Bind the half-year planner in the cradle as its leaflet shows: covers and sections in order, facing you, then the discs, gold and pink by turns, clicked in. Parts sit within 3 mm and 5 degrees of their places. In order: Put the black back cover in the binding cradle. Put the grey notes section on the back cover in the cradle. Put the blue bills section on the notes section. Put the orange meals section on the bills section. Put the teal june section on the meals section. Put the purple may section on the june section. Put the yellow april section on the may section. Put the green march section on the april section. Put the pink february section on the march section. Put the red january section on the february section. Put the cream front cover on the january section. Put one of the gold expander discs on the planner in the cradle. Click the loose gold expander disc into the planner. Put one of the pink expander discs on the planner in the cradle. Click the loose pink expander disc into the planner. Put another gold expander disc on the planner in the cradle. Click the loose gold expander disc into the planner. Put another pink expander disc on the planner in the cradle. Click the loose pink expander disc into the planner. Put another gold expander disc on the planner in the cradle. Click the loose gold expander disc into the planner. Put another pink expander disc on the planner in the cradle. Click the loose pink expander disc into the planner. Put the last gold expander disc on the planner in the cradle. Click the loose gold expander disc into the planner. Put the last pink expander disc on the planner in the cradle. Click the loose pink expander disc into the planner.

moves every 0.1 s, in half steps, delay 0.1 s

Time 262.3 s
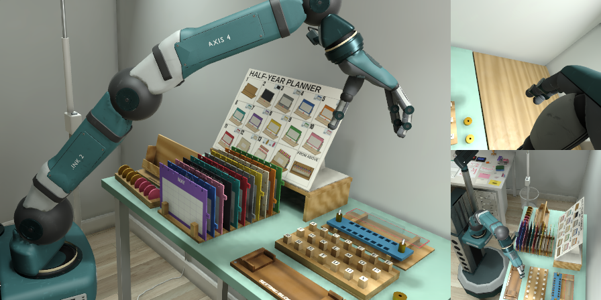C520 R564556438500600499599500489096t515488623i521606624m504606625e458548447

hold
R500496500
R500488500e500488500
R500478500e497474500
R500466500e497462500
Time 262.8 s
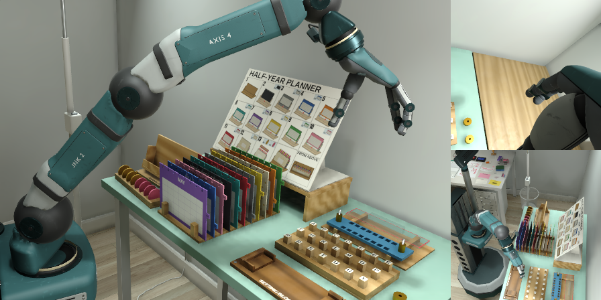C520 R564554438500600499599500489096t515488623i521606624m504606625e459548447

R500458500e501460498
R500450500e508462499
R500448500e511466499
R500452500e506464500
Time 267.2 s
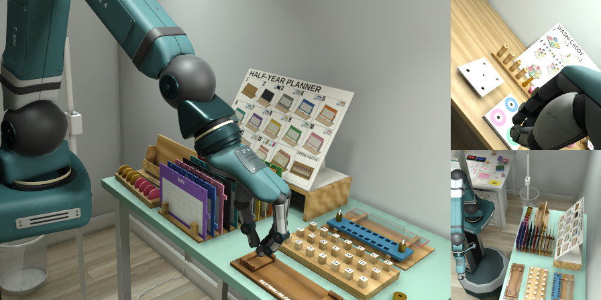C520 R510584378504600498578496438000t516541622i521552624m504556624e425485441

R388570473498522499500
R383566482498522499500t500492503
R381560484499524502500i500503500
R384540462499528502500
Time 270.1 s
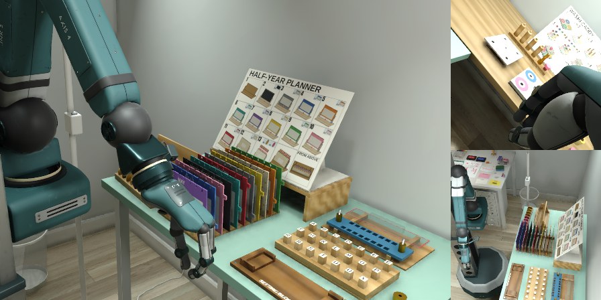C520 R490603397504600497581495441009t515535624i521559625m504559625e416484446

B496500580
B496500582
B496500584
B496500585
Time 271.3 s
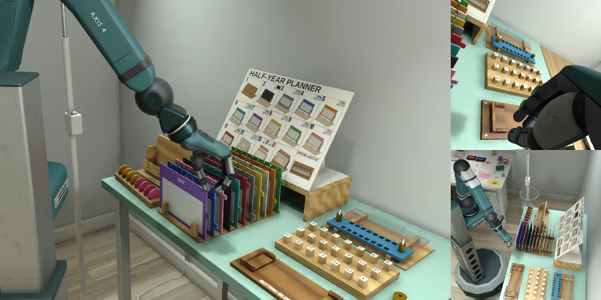C520 R495603471505600501599495512009t515535624i521559625m504559625e408484456

B496500576
B496500573
B497500569
B497500565
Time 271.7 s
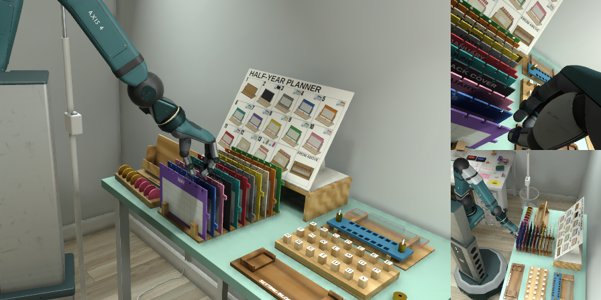C520 R485603492505600502594495534009t515535624i521559625m504559625e404484458

B497500560
B497500556
B497500551
B498500545
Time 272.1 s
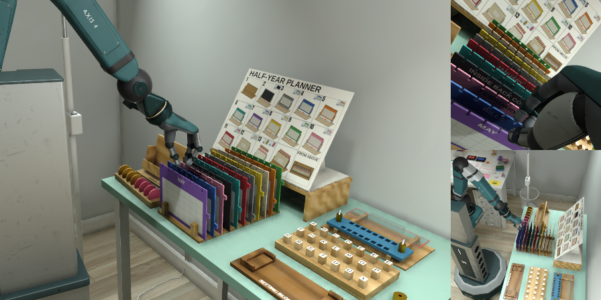C520 R475603506504600503586495550009t515535624i521559625m504559625e400484458

B498500539
R500498500 B498500533
B498500528
R501500498 B499500522
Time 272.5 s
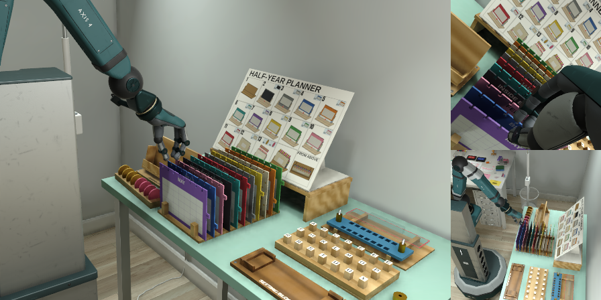C520 R467602514504600503581495559009t515535624i521559625m504559625e398484458

B499500516
B500500509
B498500503
R500500500 B488500500
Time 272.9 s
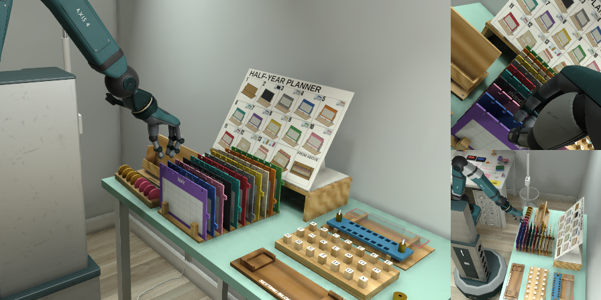C520 R464602517504600503578495563009t515535624i521559625m504559625e397484458

B475500500
B468500501
B473500502
B486500502
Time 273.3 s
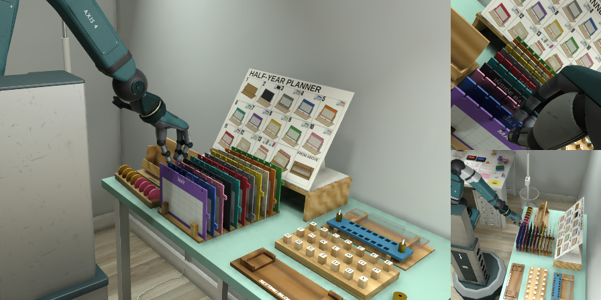C520 R471602508504600503578495563009t515535624i521559625m504559625e403484451

hold
hold
hold
hold
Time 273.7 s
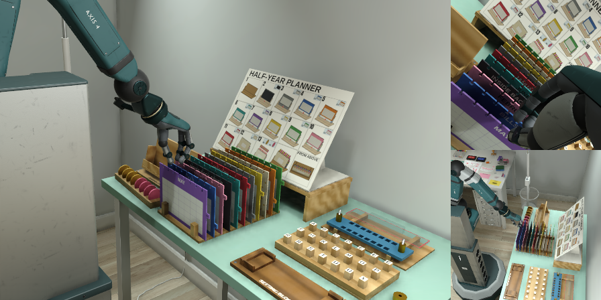C520 R471603508504600503577495563009t515535624i521559625m504559625e405484449

hold
hold
R516500512503500497500 B500500500
R533502526505500494500
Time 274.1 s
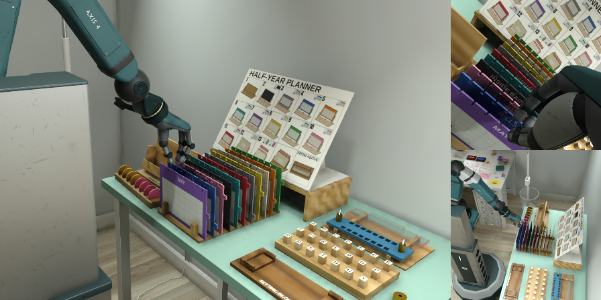C520 R472602508504600503577495563009t515535624i521559625m504559625e405484449

R551502539507500492500
R557502545508500491500
R549502538508500491500
R536502529505500494500
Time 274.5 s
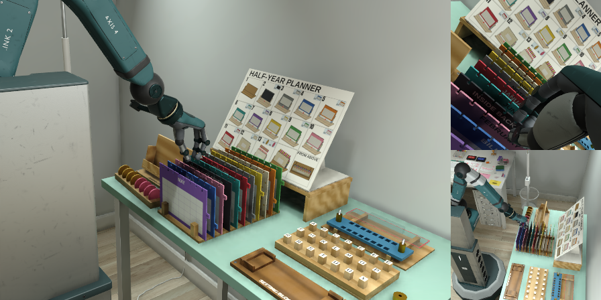C520 R482603516510599508577487562009t515535624i521559625m504559625e412487454

R519500514
R506500505501500498500
hold
hold
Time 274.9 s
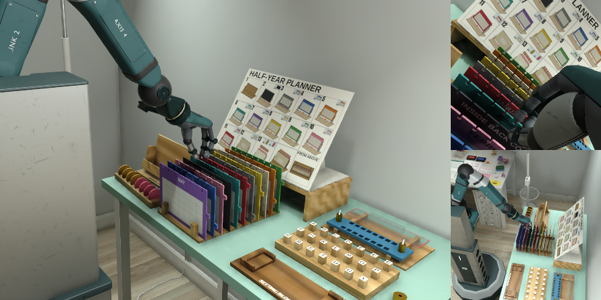C520 R486603519512599509577485562009t515535624i521559625m504559625e416488457

R509514508
R519530514501500498500
R521540516
R515542510
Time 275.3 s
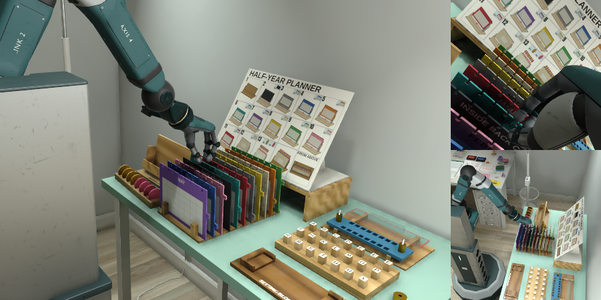C520 R489607521512599510577484562009t515535624i521559625m504559625e419490460

R508534507
R503528503
R502520501
R500514500
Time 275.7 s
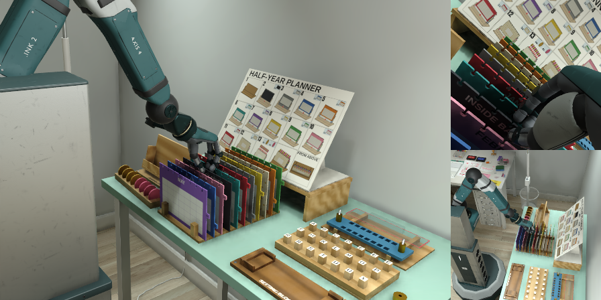C520 R490614522512599510577484562009t515535624i521559625m504559625e425494465

R500510500
hold
R500502500
Rt500506500i500496500m500495500
hold
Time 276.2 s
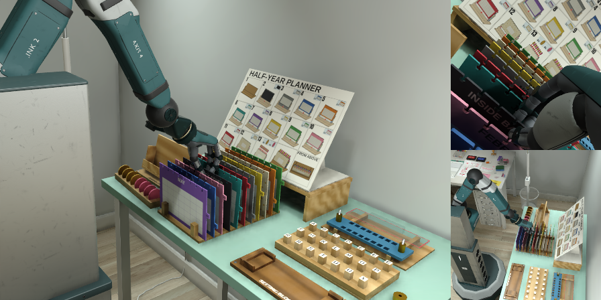C520 R490616522513599510577484562008t515535624i521559625m504558625e426495466

Ri500495500m500495500
Rt500501500i500495500m500499500
Rt500502499
Rt501516494i499492496m500495497
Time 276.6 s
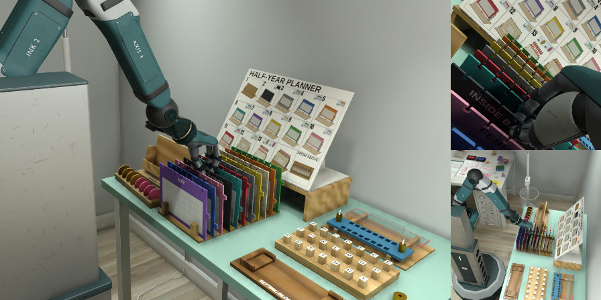C520 R490616522513599510577484562000t515539625i521554626m504554626e426495466

Rt503530487i499484492m501490495
Rt505538479i498478487m501487493
R500498500m501487493
R500486500m500486493
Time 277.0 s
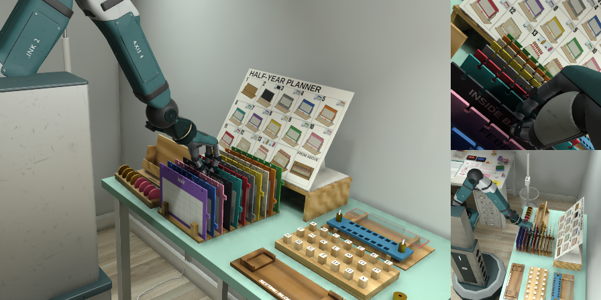C520 R490616522512599510577484562000t516542624i524553625m505554625e426495466

R500472500499500502500i497477488
R502448501493500508500t505535480
R503426503489500512500
R502406501491500511500
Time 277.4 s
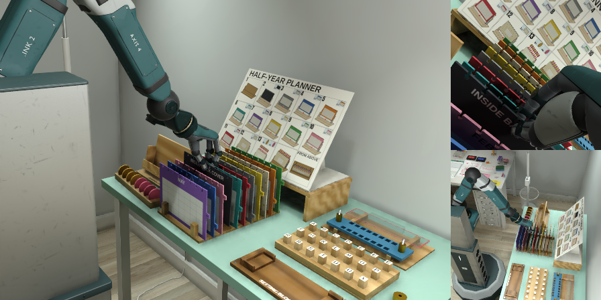C520 R491610523510599508577487562000t514543624i521553625m502554625e423493463

R500392500
R498390499
R502396501
R517410515
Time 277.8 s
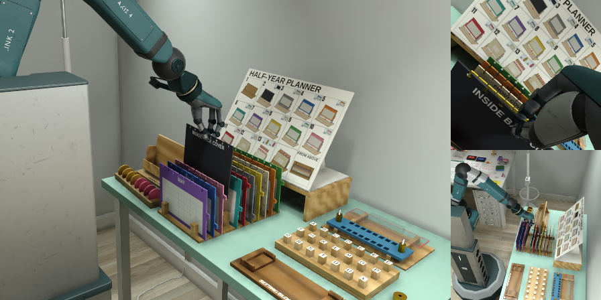C520 R490588522506600504577493563000t514542624i520554625m502553625e412487454

R532426528500500500500
R542458537
R544486538
R529500525
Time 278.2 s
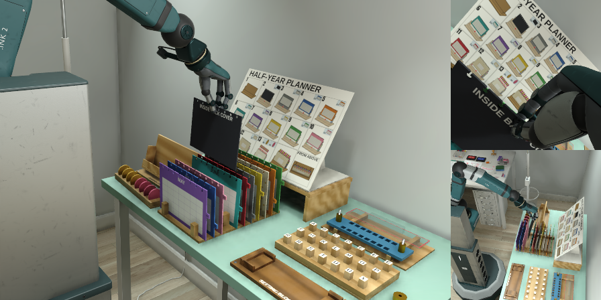C520 R496573527506600504577493563000t515542624i520554625m502553625e411486453

hold
hold
hold
B501500500
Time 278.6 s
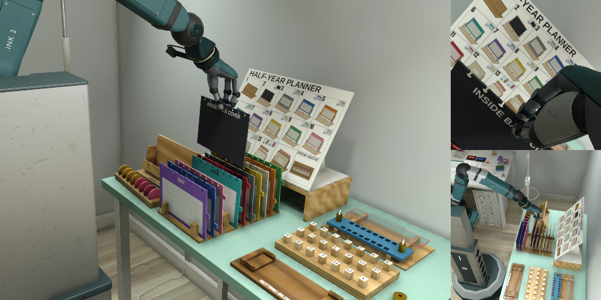C520 R500573530506600504577493563000t515542624i520554625m502553625e414488456

B508500501
B520500501
B535500501
B547500501
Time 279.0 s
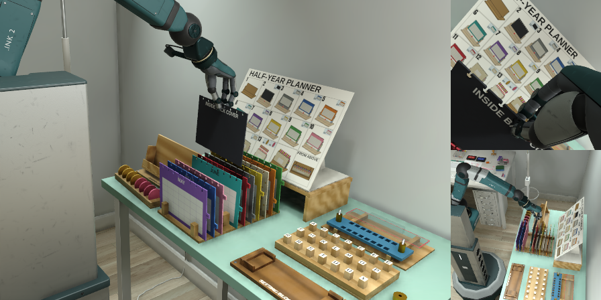C520 R497573533505600505577493563000t515542624i520554625m502553625e411488459

B556500501
B560500501
B560500502
B556500502
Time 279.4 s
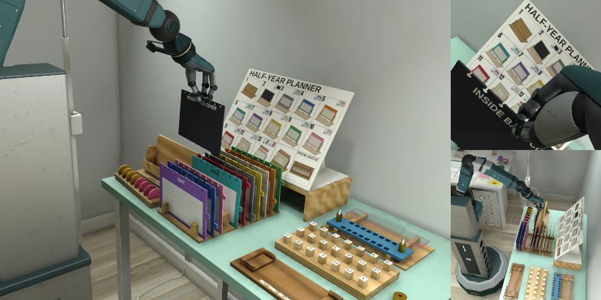C520 R482573551506600505577493563000t515542624i520554625m502553625e397488476

B548500502
B537500501
B524500501
hold
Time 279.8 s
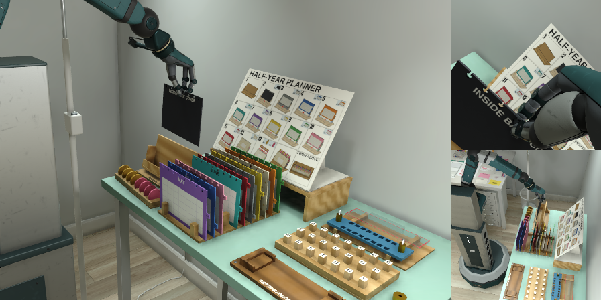C520 R468573568506600504577493564000t515542624i520554625m502553625e383488492

Rt505534481i499476487m503486492
hold
hold
hold
